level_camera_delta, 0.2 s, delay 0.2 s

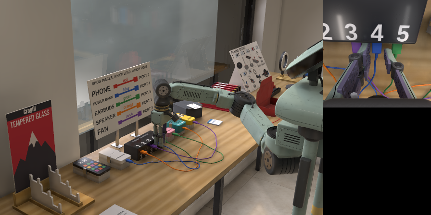R 9 772 1647, 0 100 0, 57 0 82, 25. Base. Camera 830, 1 35 94, 100 -1 0

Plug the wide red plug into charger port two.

R529458511509491506500 B500500500
